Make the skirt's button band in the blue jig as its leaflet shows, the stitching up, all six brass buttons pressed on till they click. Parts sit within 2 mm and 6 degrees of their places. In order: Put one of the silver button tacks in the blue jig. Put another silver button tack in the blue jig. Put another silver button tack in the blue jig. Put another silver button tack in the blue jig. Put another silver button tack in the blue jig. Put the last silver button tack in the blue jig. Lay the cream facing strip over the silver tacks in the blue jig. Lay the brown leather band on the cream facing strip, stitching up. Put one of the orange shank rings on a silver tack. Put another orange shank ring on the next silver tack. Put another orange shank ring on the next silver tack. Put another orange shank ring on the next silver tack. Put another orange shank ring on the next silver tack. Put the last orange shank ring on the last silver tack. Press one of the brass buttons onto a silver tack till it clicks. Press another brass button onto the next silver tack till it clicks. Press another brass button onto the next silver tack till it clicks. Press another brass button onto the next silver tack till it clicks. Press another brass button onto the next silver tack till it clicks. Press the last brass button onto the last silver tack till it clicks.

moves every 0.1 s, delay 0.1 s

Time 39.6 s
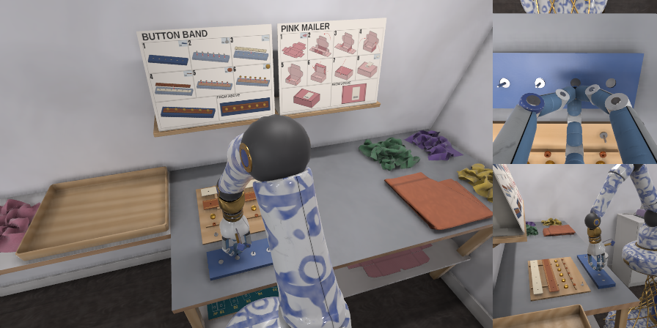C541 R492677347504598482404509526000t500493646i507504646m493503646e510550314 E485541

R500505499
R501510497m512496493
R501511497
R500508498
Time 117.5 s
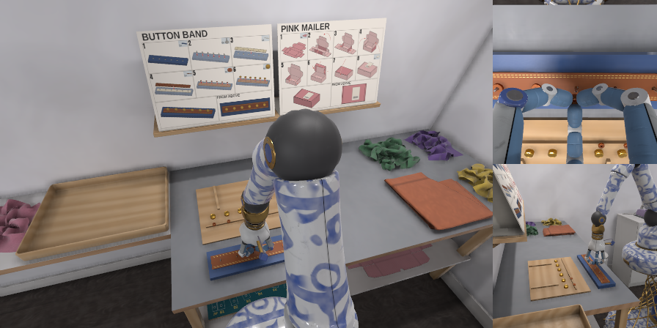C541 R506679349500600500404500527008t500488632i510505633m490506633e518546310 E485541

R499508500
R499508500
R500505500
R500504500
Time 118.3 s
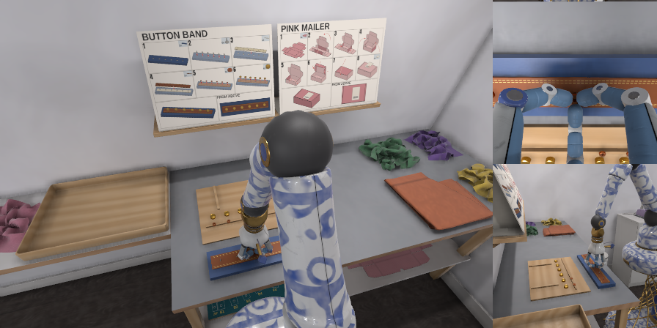C541 R506683349500600500404500527008t500488633i511505633m490506632e517549313 E485541

R500503500
hold
hold
hold
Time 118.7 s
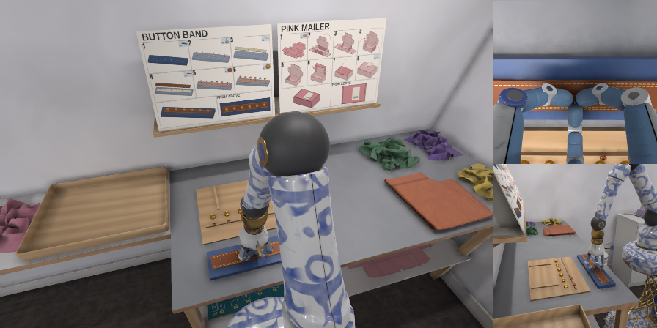C541 R506685349500600500404500527008t500488633i510505633m490506633e516550315 E485541

Rt500502499i497499498m502499498
Rt500499500i500500501m501500500
Ri501501500m499501500
Rt500498500i502501500m498501500
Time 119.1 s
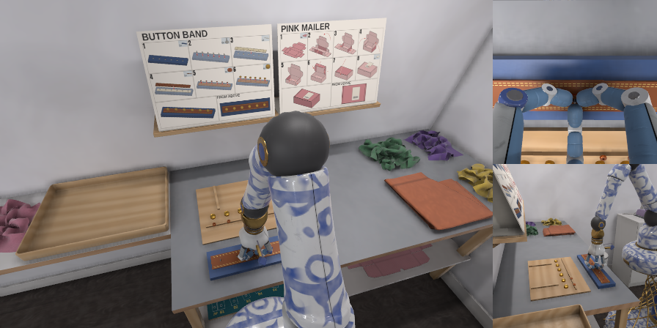C541 R506685349500600500404500527008t500488633i510505633m490506633e516550315 E485541

Rt500496500i504502500m496502500
Rt500495500i505503500m495503500
Rm496502500
Ri502502500
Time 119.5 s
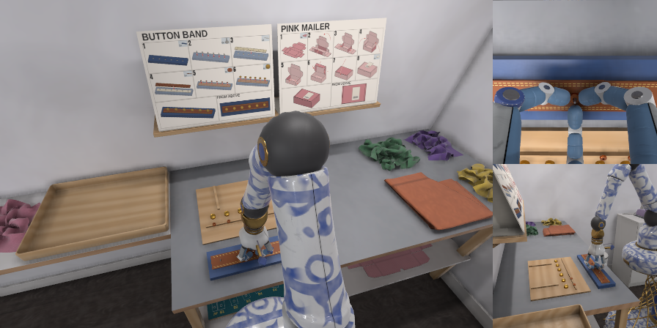C541 R506685349500600500404500527015t500484633i513507633m487508633e516550315 E485541

hold
hold
R500498500
R500494500
R496491506
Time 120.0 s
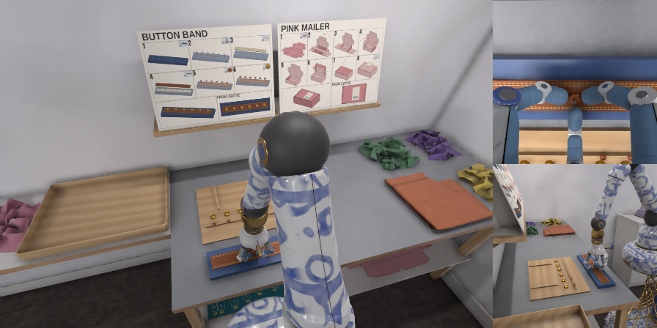C541 R506685349500600500404500527020t500482633i515509633m485509633e516550314 E485541

R489490516
R481493527
R476497535
R473499539
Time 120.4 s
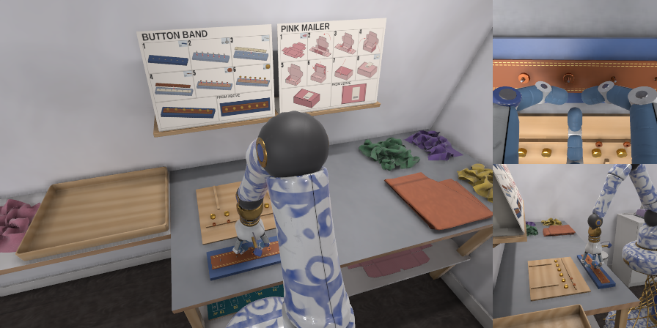C541 R501681355500600500404500527020t500482633i515509633m485509633e515550314 E485541

R472500540
R474500539
R475501537
R479501530
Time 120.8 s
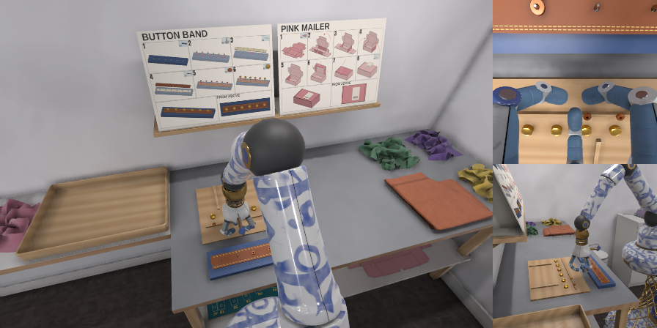C541 R490681371500600499404501527020t500482633i515509633m485509633e510557322 E485541

R485501522
R491501513
hold
R499500501
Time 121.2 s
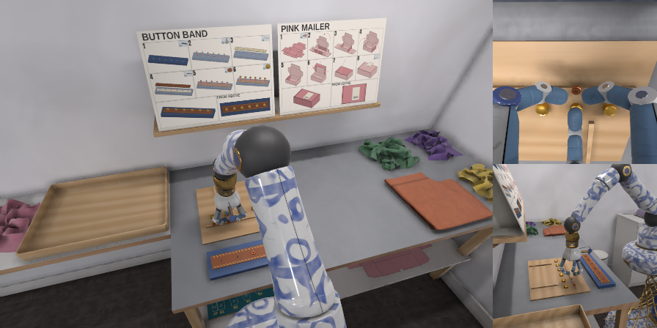C541 R483681381500600499404500527020t500482633i515509633m485509633e507563327 E485541

R500499500
hold
R500503500
R501508500
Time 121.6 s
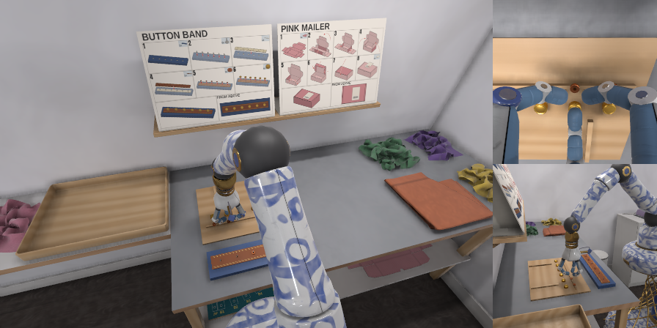C541 R483682382500600500404500527020t500482633i515509633m485509633e507563327 E485541

R501512500
R500512500
R500510500
R500506500
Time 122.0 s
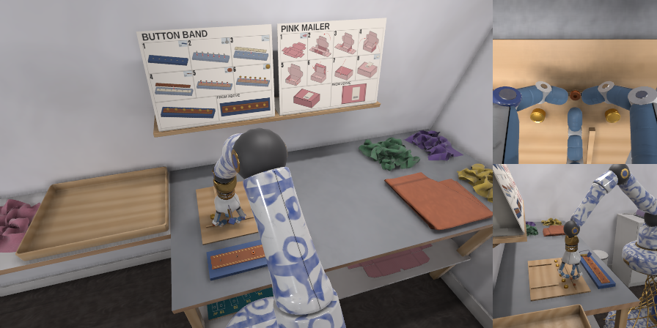C541 R483686382500600500404500527020t500482633i515509633m485509633e506566329 E485541

R500503500
hold
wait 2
Rt500506500i496498500m505497500
hold
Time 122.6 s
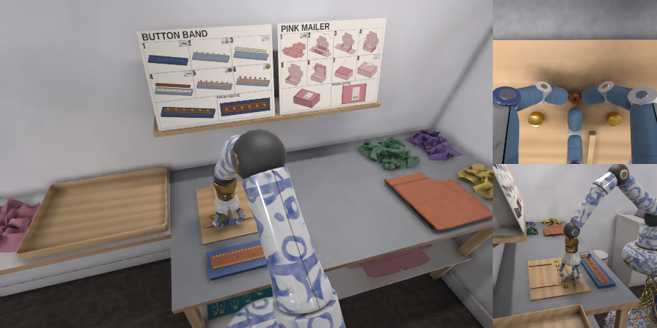C541 R483688382500600500404500527020t500482633i515509633m485509633e506567330 E485541

Ri496497500
Rt500504500i495497500m505497500
Rt500504500i495497500m505497500
Rt500504500i495498500m505497500
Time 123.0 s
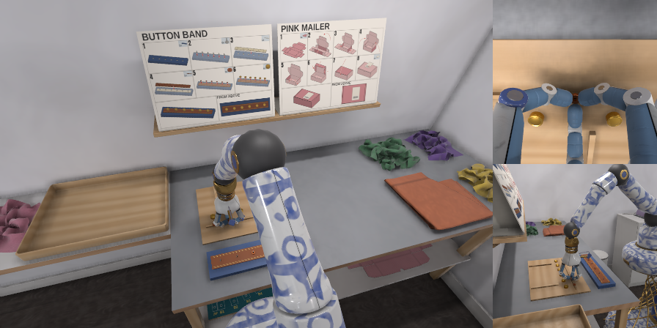C541 R483688382500600500404500527008t500488633i511506633m490506633e506567330 E485541

Rt500501498i497499497m503498497
Rt500503496i494497494m505497494
R501499500
R501494500i495497496m505497496
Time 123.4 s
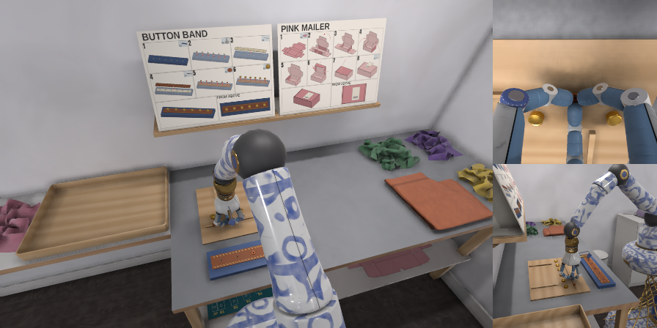C541 R483687382500600500404500527007t500489633i511506633m490505634e506567330 E485541

R501487495
R503480487
R506480476
R509487464e503476475
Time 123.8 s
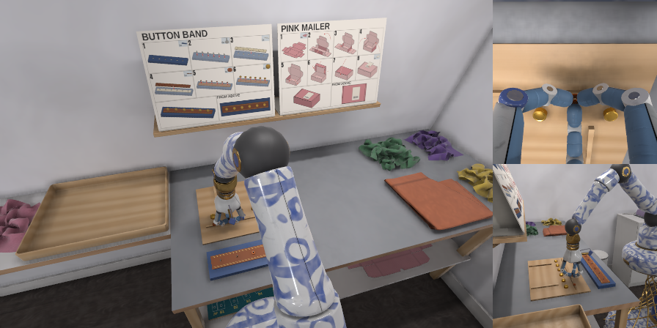C541 R484683379500600500404500527008t500488633i511506633m490505633e507562326 E485541

R511494456
R512497453
R513499454
R512500457
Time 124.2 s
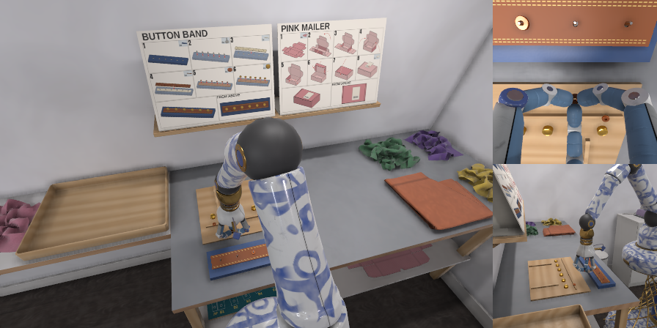C541 R488679362500600501404500527008t500488633i511506633m490505633e509552316 E485541

R509500464
R507499474
R504500485
R502500493
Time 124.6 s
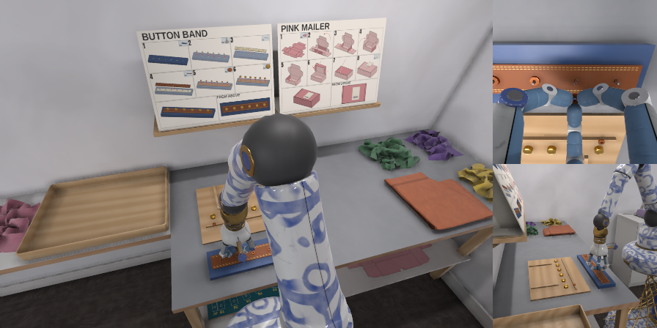C541 R492679347500600501404500527008t500488633i511506633m490505633e511547308 E485541

hold
hold
hold
R499504501
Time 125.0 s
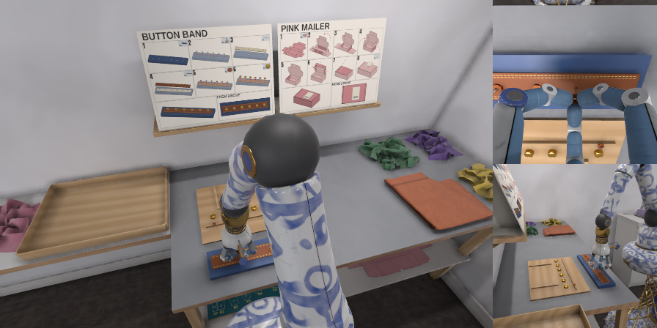C541 R493679345500600500404500527008t500488633i511506633m490505633e511547308 E485541

R499507500
R499507500
R500506500
R500505500
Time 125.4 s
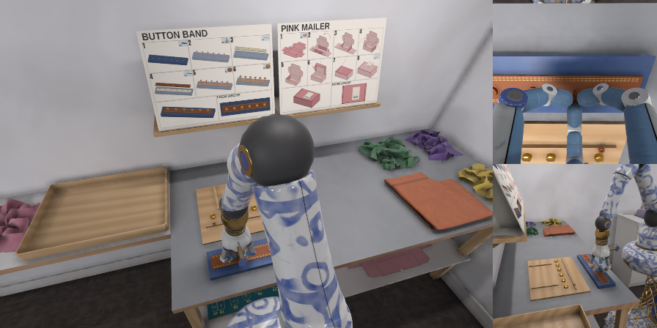C541 R492682345500600500404500527008t500488633i511506633m490505633e510548310 E485541

R500504500m506498497
R500505500
R501506500
R501505500i496497497m505498497
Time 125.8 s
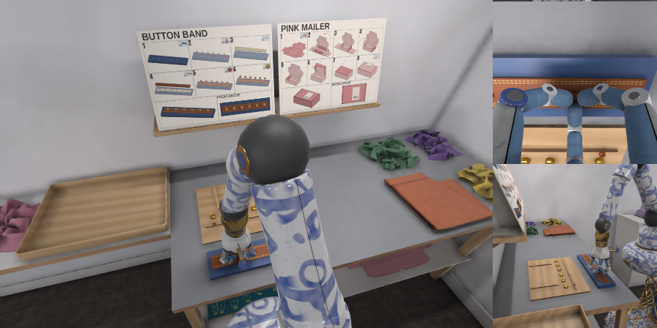C541 R492684346500600500404500527008t500488632i511506633m490506633e509549311 E485541

R500503500t500502499m504499497
hold
hold
Ri496498497
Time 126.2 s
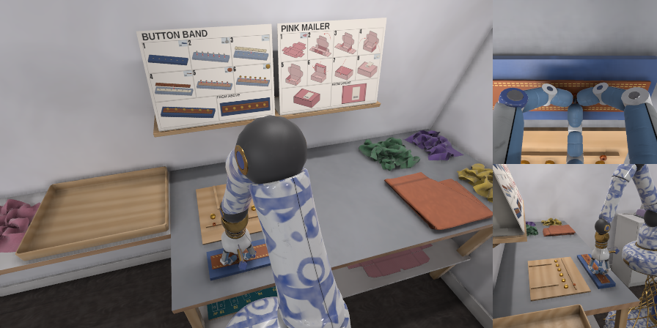C541 R492685346500600500404500527008t500488633i511505633m491506633e509550312 E485541

hold
Ri497499498m502499499
Rt500501500i499500500m501499500
Rt500499500i501500500m499500500
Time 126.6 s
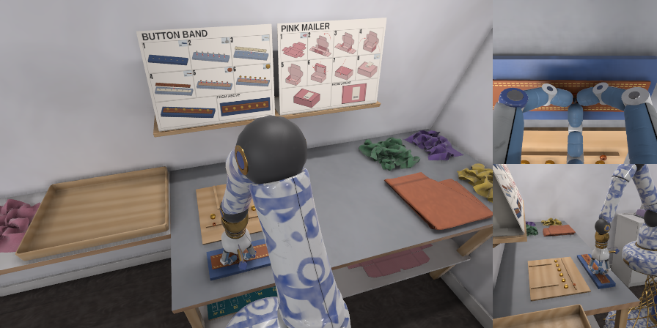C541 R492685346500600500404500527008t500488633i511505633m491506633e509550312 E485541

Rt500498500i501501500m499501500
Rt500497500i502501500m498501500
Rt500494500i505503500m494503500
Ri504503500
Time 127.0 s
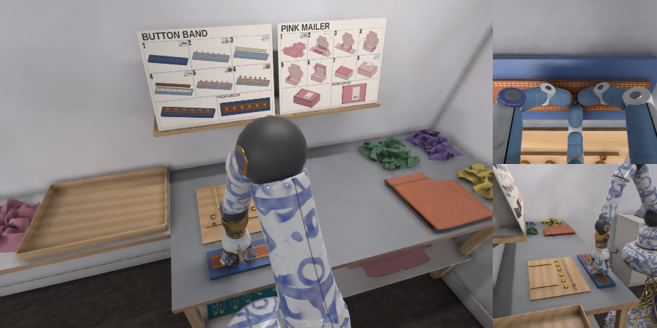C541 R492685346500600500404500527011t500486633i512506633m489507633e509550312 E485541

hold
hold
hold
hold
R500496500
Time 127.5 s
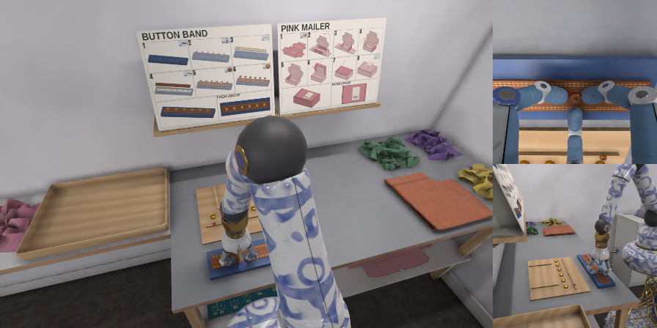C541 R492685346500600500404500527020t500482633i516509633m485509633e509550312 E485541

R499492502
R493490511
R485491522
R478495532
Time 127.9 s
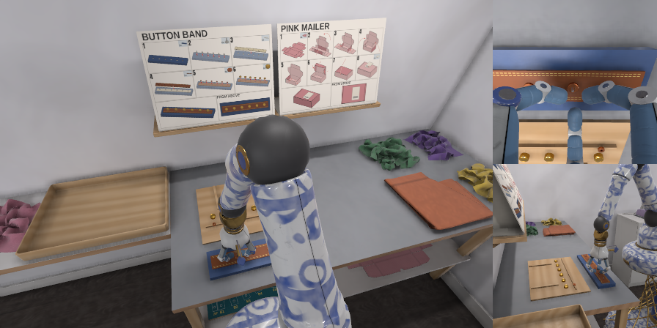C541 R490682349500600500404500527021t500482633i516509633m485509633e509549311 E485541

R475498537
R473500540
R473501540
R475501537
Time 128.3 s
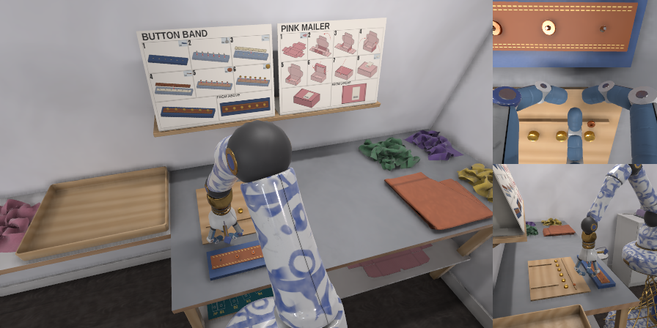C541 R480681364500600499404501527021t500482633i516509633m485509633e505555317 E485541

R477500534
R482500526
R488501518
R494501509
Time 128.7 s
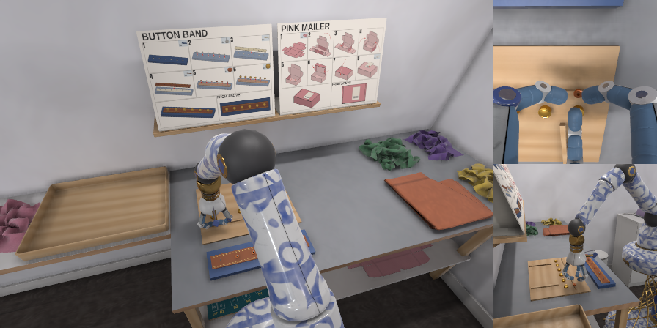C541 R471681377500600499404501527021t500482633i516509633m485509633e500563324 E485541

hold
hold
hold
R500506499
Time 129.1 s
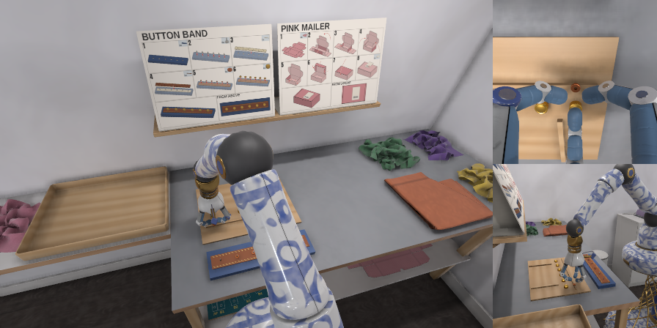C541 R470681378500600500404500527021t500482633i516509633m485509633e500565325 E485541

R500511499
R500513499
R500511500
R500508500
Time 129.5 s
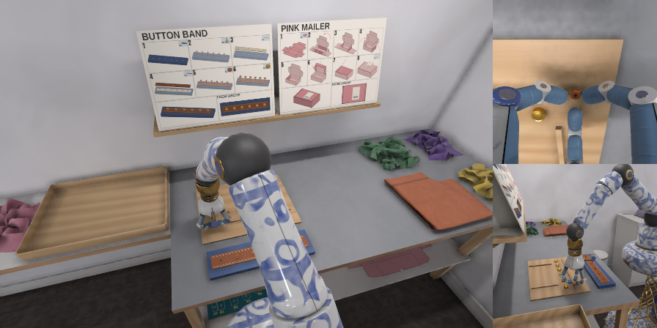C541 R470686378500600500404500527021t500482633i516509633m485509633e499567327 E485541

R500505500
hold
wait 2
R500500500t500506500i495497500m505497500
hold
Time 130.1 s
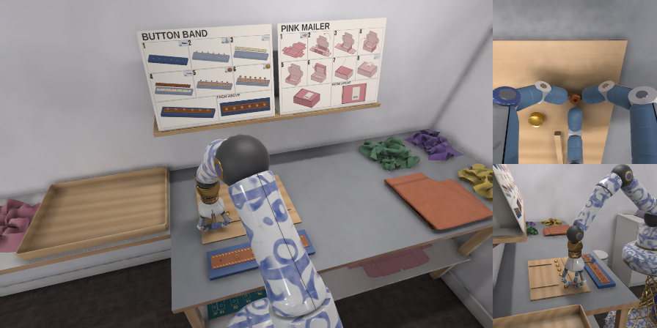C541 R470687378500600500404500527021t500482633i516509633m485509633e498568328 E485541

hold
Rt500505499i495497499m505497499
Rt500505500i495497500m505497500
Rt500502500i497499500m502498500
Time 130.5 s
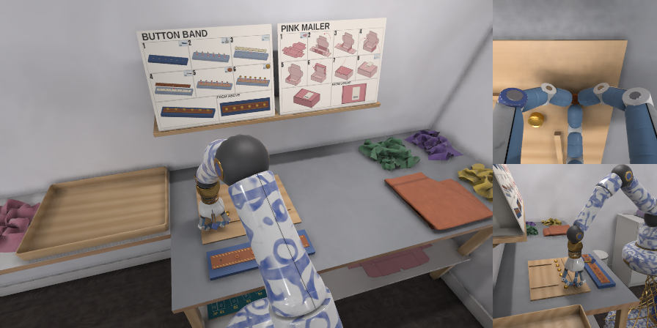C541 R470688378500600500404500527009t500488633i511506633m489506633e498568328 E485541

Rt500501498i497498497m503498497
Rt500503496i495497495m505497495
R500499500
R500494500
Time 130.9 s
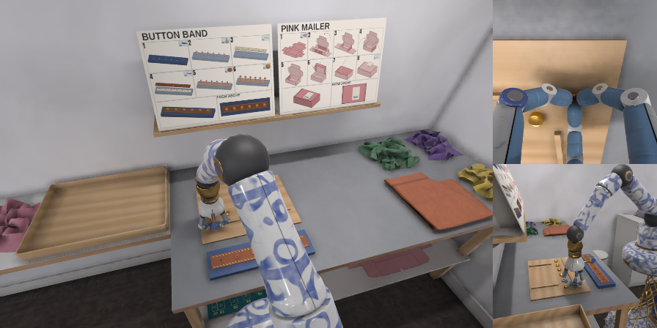C541 R470687378500600500404500527008t500488633i510505633m490505633e498568328 E485541

R501486496
R503479488
R506480475
R510488463
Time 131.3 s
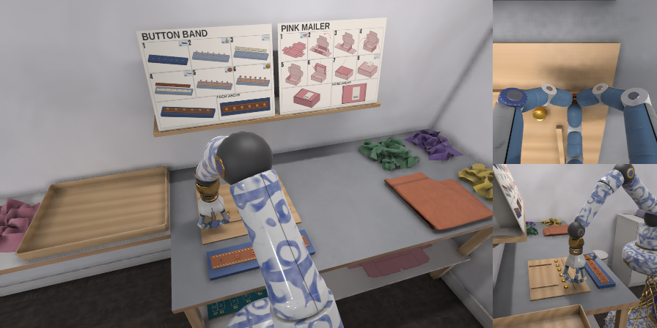C541 R470682376500600500404500527008t500488633i510505633m490505633e500564324 E485541

R512494456
R512498454
R512499454
R511499456
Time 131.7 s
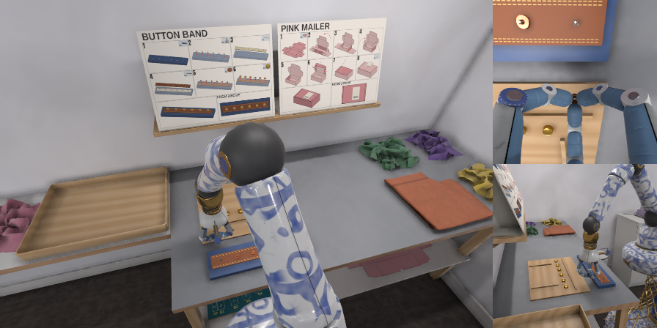C541 R475679359500600501404500527008t500488633i510505633m490506633e503554315 E485541

R510499464
R507500474
R504500484
hold
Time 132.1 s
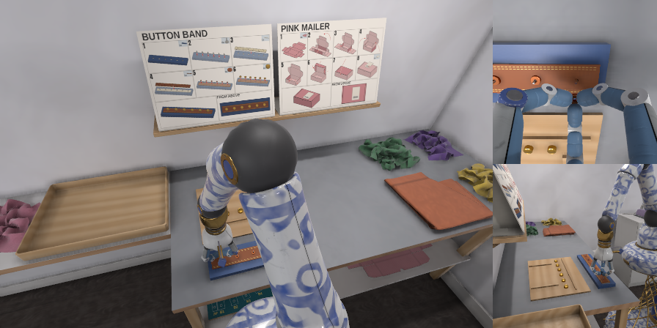C541 R479679344500600501404500527008t500488633i510505633m490506633e504548307 E485541

hold
hold
R500504500
R499508500
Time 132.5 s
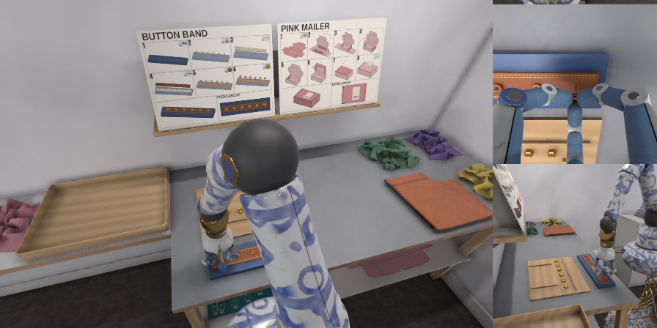C541 R479679342500600500404500527008t500488633i510505633m490506633e505548306 E485541

R499508500
R500506500
R500504500
R500504500
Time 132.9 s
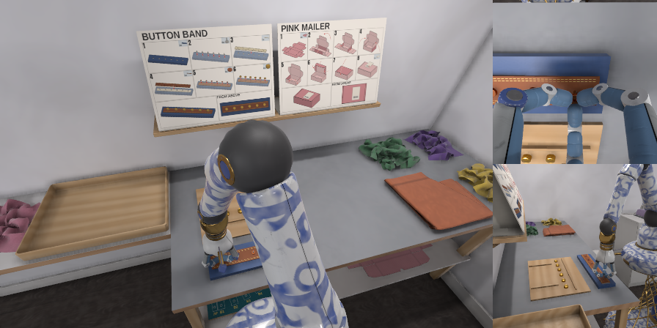C541 R479682342500600500404500527008t500488633i510505633m490506633e503550309 E485541

R500505500
R500506500
R500505500
R500503500
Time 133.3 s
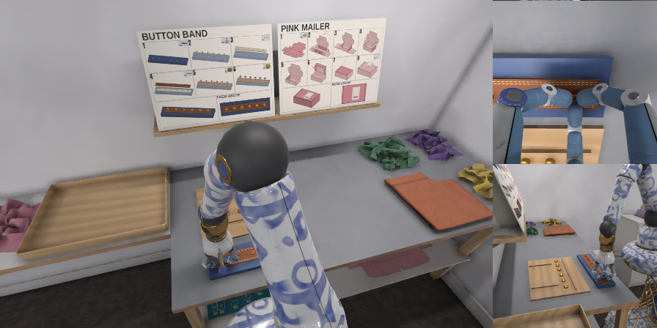C541 R479684342500600500404500527008t500488633i510505633m490506633e502551310 E485541

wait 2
R500500500
hold
Rt500502498i497498497m503498497
Rt500501499i499499499m501499499
Rt500499500i501500500m499500500
Ri501501500m499501500
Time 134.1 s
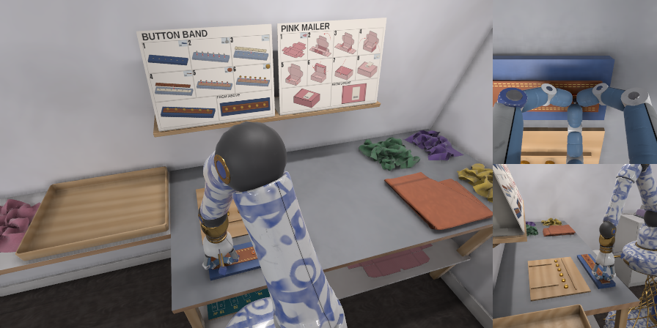C541 R479685342500600500404500527008t500488632i510505633m490506632e502551310 E485541

Rt500498500i502501500m498501500
Rt500494500i505503500m495503500
Rt500491500i508505500m492505500
hold
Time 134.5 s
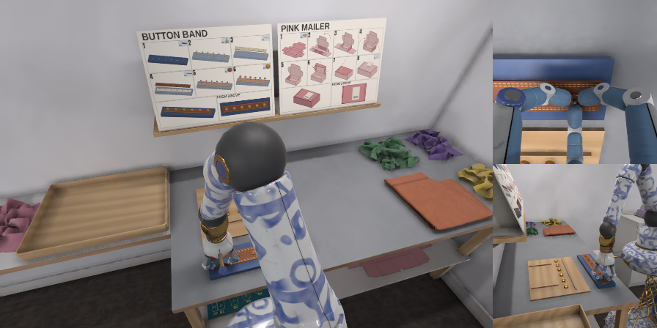C541 R479685342500600500404500527012t500485632i512506633m488507632e502551310 E485541

Rm495503500
hold
R500499500
R500496500
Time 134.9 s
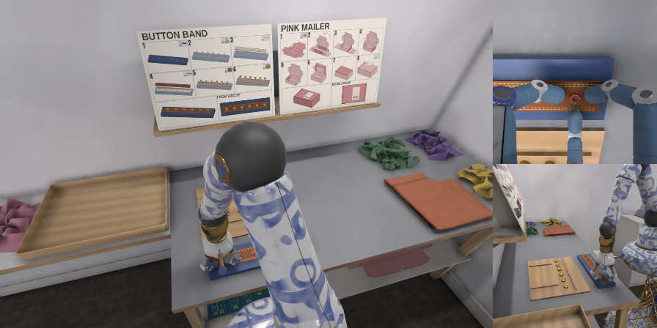C541 R479685342500600500404500527028t500478632i519511633m481511632e502551310 E485541

R500491503e500496494
R496488515
R492488530
R490493544
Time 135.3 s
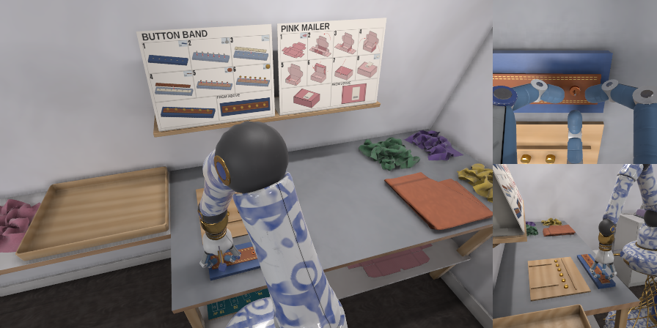C541 R478682345500600500404500527028t500478632i519511633m481511633e502550309 E485541

R488497552
R487500554
R486501555
R487501553
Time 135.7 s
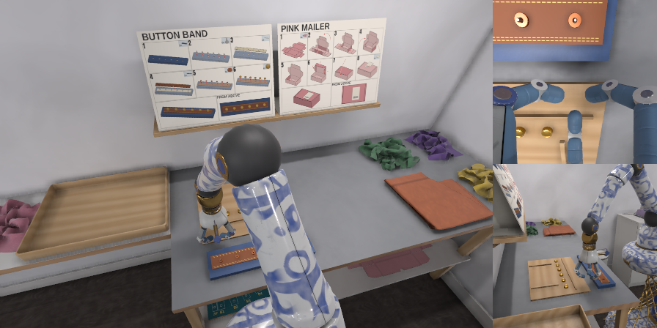C541 R473680365500600499404500527028t500478632i519511633m481511633e501557318 E485541

R488502550
R491504538
R494506525
R497504512
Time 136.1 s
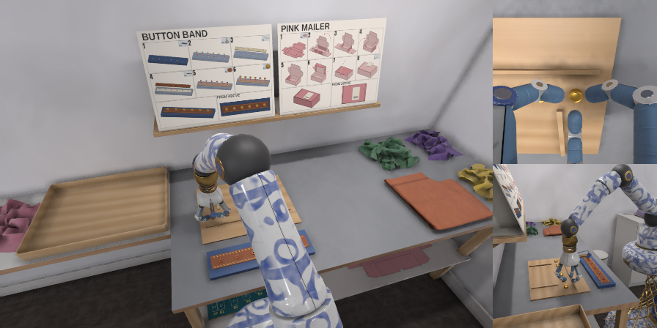C541 R468681385500600499404501527028t500478632i519511633m481511633e499569328 E485541

hold
hold
R500500500
R500501500
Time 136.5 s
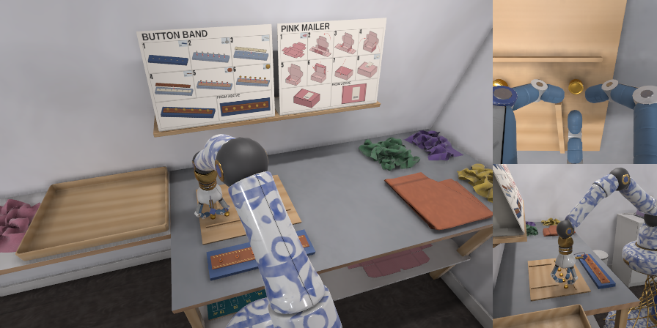C541 R468682388500600500404500527028t500478632i519511633m481511633e498571330 E485541

R500506499
R499512499
R499513499
R500512500
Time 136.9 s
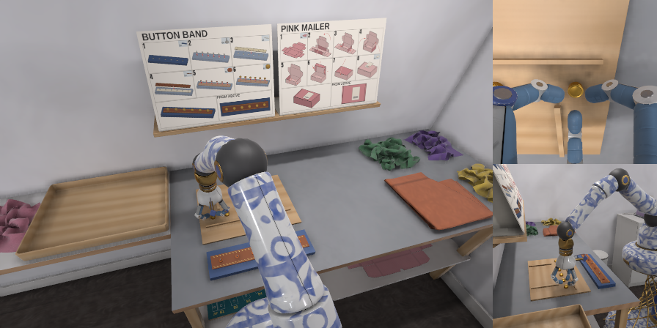C541 R467684388500600500404500527028t500478632i519511633m481511633e498573331 E485541

R501509500
R500505500
R500502500
hold
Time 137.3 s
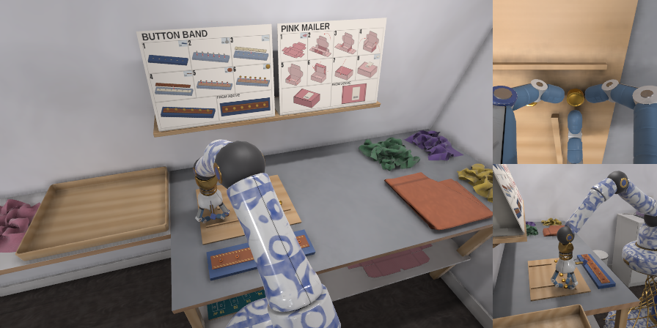C541 R467688388500600500404500527028t500478632i519511633m481511633e497575332 E485541

hold
hold
Rt500506500i495498500m504497500
hold
Ri495497500m504498500
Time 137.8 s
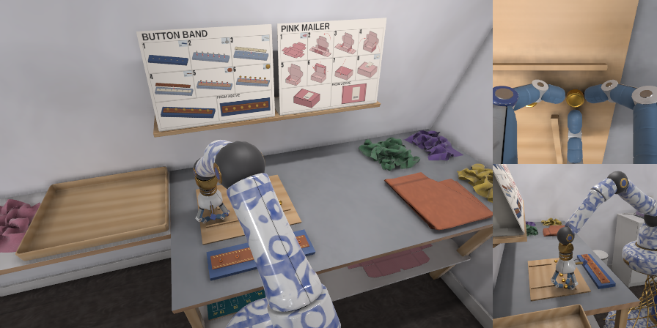C541 R467689388500600500404500527024t500480633i517510633m482510633e497575332 E485541

Rt500504500i495497500m504498500
Rt500503500i495497500m504498500
Rt500498500i500500499m504498500
Rt500500499i498499498m501499499
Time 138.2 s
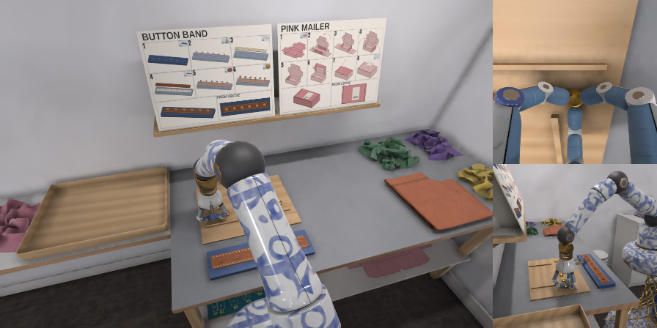C541 R467688388500600500404500527016t500484633i513508634m486508633e497575332 E485541

Rt500502498i495497496m504498497
hold
Ri496498498m502499498
R500498500
